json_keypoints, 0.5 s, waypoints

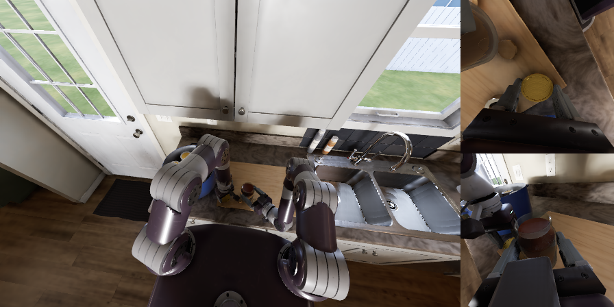R 385 -50 115, 68 68 -26, 71 -71 0, 75. L 375 85 42, 1 0 -100, -67 74 0, 61. Base. Camera 20 9 906, 62 8 -78, 12 -99 0
{"right": {"points": [303.6, -131.7, 146.2, 351.9, -16.2, 114.9, 418.8, -83.2, 114.5]}, "left": {"points": [374.5, 84.3, 162.5, 348.1, 114.5, 42.4, 402.7, 54.7, 42.6]}, "base": [0.0, 0.0, 0.000]}

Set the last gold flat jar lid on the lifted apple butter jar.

{"right": {"points": [302.8, -131.5, 147.3, 360.0, -24.8, 116.4, 409.4, -74.2, 116.2]}, "left": {"points": [376.8, 68.7, 296.1, 344.3, 81.4, 176.0, 409.6, 55.7, 176.2]}}
